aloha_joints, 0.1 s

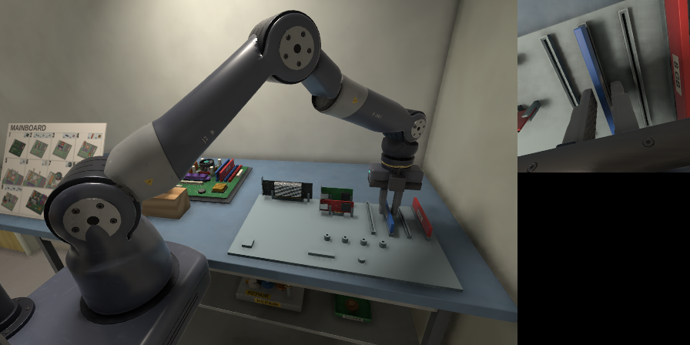R joints 53 64 51 0 66 -53, 425 -485 42, 0 0 -100, -1 -100 0, 18. Torso joints 539. Base. Camera -183 -334 424, 86 28 -42, 27 -96 -7
[0.926, 1.114, 0.884, 0.001, 1.147, -0.917, 0.17, 0.539, 0.000, 0.000, 0.000]

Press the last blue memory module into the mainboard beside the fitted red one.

[0.926, 1.116, 0.882, 0.002, 1.147, -0.918, 0.17, 0.539, 0.000, 0.000, 0.000]
